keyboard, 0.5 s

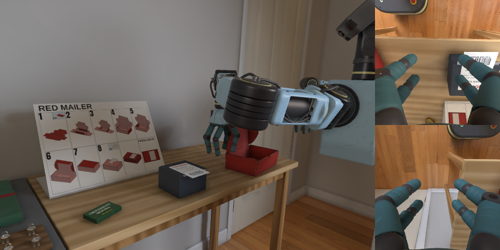R 579 220 1220, -1 100 0, -74 -1 -67, 48, tips 19 -32 131, 19 32 131, -19 31 131, -19 -32 131. L 120 219 805, 1 100 0, -74 0 -67, 59, tips 19 38 131, 19 -38 131, -19 -38 131, -19 38 131. Base. Camera 361, 1 18 98, 100 -4 0

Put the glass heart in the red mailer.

R> a2 L> a2 f1 B 70 52 -13.6
